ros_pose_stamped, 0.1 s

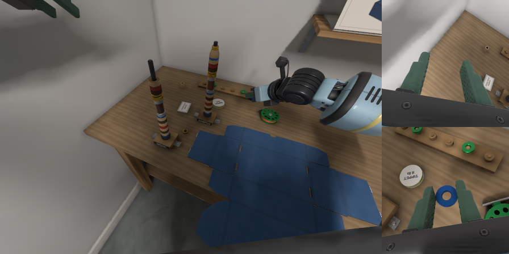R 658 -296 910, 75 13 -65, 17 -98 1, 29. L 651 241 1184, 76 -6 -65, -9 -100 0, 43. Base. Head -6 49. Camera 208 -7 1259, 66 -7 -75, -10 -99 0
right_pose: {position: {x: 0.6577, y: -0.2958, z: 0.9099}, orientation: {x: -0.904, y: -0.082, z: -0.418, w: 0.031}}
right_gripper: {position: 0.0289}
left_pose: {position: {x: 0.6509, y: 0.2406, z: 1.1837}, orientation: {x: 0.906, y: -0.040, z: 0.421, w: 0.017}}
left_gripper: {position: 0.0432}
base: {forward: 0.0000, left: 0.0000, turn_left: 0.000}
head: {pan: -0.101, tilt: 0.850}

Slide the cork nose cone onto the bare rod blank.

right_pose: {position: {x: 0.6579, y: -0.2962, z: 0.9092}, orientation: {x: -0.904, y: -0.082, z: -0.418, w: 0.032}}
right_gripper: {position: 0.0252}
left_pose: {position: {x: 0.6512, y: 0.2398, z: 1.1836}, orientation: {x: 0.906, y: -0.040, z: 0.421, w: 0.016}}
base: {forward: 0.0099, left: -0.0005, turn_left: -0.104}
head: {pan: -0.101, tilt: 0.849}
